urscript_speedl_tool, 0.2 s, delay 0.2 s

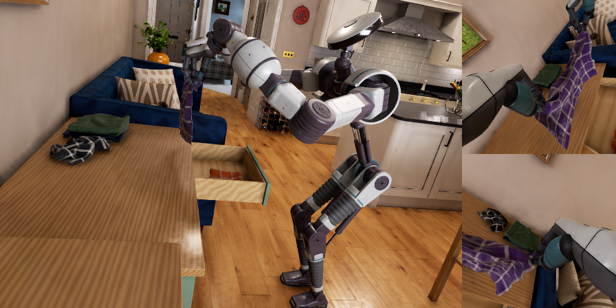R -180 232 1762, -15 99 -2, -99 -15 -8, 0, tips 19 49 154, 30 60 154, 11 62 155. L -118 234 1393, -11 99 7, 86 13 -50, 0, tips 22 -46 154, 30 -65 156, 5 -58 152. Base. Camera 1436, 5 35 93, 99 -15 0

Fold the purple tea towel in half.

speedl(in_tool([0.000, 0.000, 0.000, 0.00, 0.00, 0.00]), a=5) # right
rq_move(255) # right
set_thumb([0.000, 0.000, 0.000]) # right
set_index([0.000, 0.000, 0.000]) # right
set_middle([0.000, 0.000, 0.000]) # right
speedl(in_tool([0.000, 0.000, 0.000, 0.00, 0.00, 0.00]), a=5) # left
rq_move(255) # left
set_thumb([0.000, 0.000, 0.000]) # left
set_index([0.000, 0.000, 0.000]) # left
set_middle([0.000, 0.000, 0.000]) # left
set_base([0.000, 0.000, 0.00])
